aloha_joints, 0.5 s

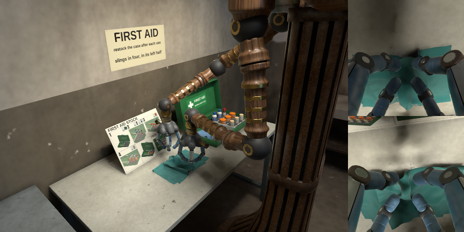R joints 6 53 -99 65 60 -70 -146, 600 98 899, -5 0 -100, -84 -54 4, 41, tips 0 -30 178, 29 0 177, 0 30 177, -30 0 177. L joints -31 -18 10 113 3 -92 -36, 402 150 899, 5 -1 -100, -54 84 -3, 34, tips 0 27 176, 25 0 175, 0 -26 175, -26 0 175. Torso joints 650. Base. Camera -231 1122 1678, 56 -73 -40, -81 -59 -5
[-0.533, -0.319, 0.178, 1.966, 0.044, -1.601, -0.632, 0.17, 0.000, 0.027, 0.176, 0.025, 0.000, 0.175, 0.000, -0.026, 0.175, -0.026, 0.000, 0.175, 0.113, 0.922, -1.719, 1.139, 1.050, -1.216, -2.541, 0.21, 0.000, -0.030, 0.178, 0.029, 0.000, 0.177, 0.000, 0.030, 0.177, -0.030, 0.000, 0.177, 0.650, 0.000, 0.000, 0.000]

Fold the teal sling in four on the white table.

[-0.541, -0.269, 0.306, 1.919, 0.082, -1.631, -0.973, 0.23, 0.000, 0.032, 0.179, 0.033, 0.000, 0.179, 0.000, -0.032, 0.179, -0.032, 0.000, 0.179, 0.205, 0.890, -1.725, 1.222, 0.983, -1.247, -2.313, 0.22, 0.000, -0.032, 0.179, 0.033, 0.000, 0.179, 0.000, 0.032, 0.179, -0.033, 0.000, 0.178, 0.650, 0.000, 0.000, 0.000]
